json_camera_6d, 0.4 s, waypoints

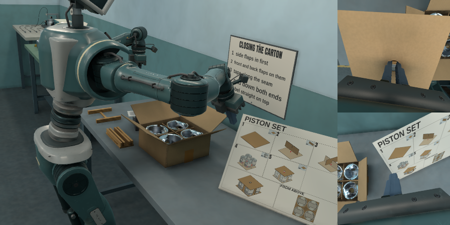R 227 27 1207, 34 71 62, 66 30 -69, 0. L -148 -167 1643, -6 93 36, 34 36 -87, 11. Base. Camera 733, 5 -93 -36
{"right": {"position": [0.227, 0.027, 1.207], "rotation": [0.675, -0.642, 0.363, 0.657, 0.299, -0.692], "gripper": 0.000}, "left": {"position": [-0.148, -0.167, 1.643], "rotation": [0.940, -0.068, 0.336, 0.337, 0.356, -0.872], "gripper": 0.011}, "base": [0.000, 0.000, 0.000]}

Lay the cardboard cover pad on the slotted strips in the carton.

{"right": {"position": [0.227, 0.027, 1.207], "rotation": [0.676, -0.642, 0.362, 0.656, 0.300, -0.692], "gripper": 0.000}, "left": {"position": [-0.084, -0.120, 1.593], "rotation": [0.950, -0.067, 0.305, 0.309, 0.346, -0.886], "gripper": 0.015}, "base": [0.000, 0.000, 0.001]}
